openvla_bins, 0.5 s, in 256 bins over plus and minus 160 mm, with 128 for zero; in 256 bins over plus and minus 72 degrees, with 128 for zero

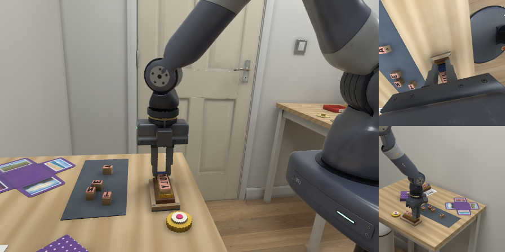R -66 104 584, -6 95 30, 98 -1 22, 20. Camera 322, 6 -95 -30

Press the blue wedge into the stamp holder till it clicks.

128 133 130 128 128 128 23
